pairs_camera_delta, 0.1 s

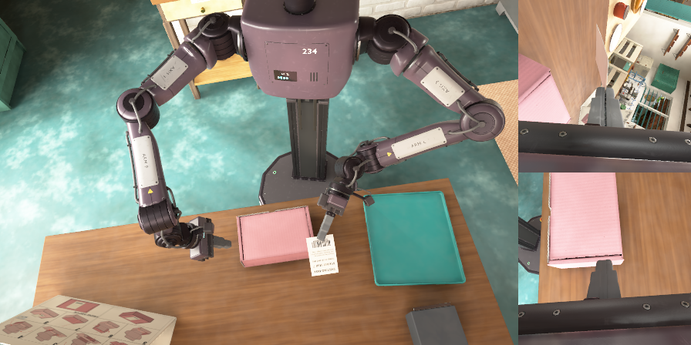R -96 211 1105, 66 29 69, 12 87 -48, 0. L 175 179 1060, -38 92 -3, -6 -6 -100, 0. Base. Camera 1207, -12 -47 -88

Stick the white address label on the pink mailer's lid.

R: position x=+0 y=+0 z=+0 | L: position x=-46 y=-19 z=+16 rotation rx=-0.1 ry=-0.1 rz=+0.1 grip=+1 | base forward=+0 left=+0 turn_left=+0.0
